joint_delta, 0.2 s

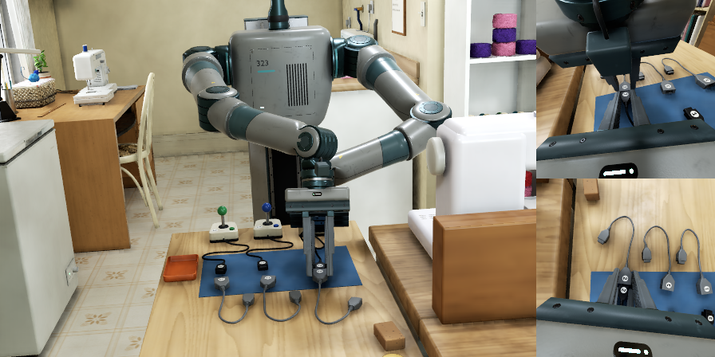R joints 83 -4 -91 39 -114 69 55, 868 11 35, 40 -5 -91, -13 -99 0, 29. L joints 71 19 -95 88 8 -62 -91, 828 16 33, 88 -11 -46, -12 -99 1, 21. Torso joints 653. Camera 2078 -112 587, -96 2 -28, 4 100 -6

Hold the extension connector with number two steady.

R501504505512512515502471 L500493500476496515499479
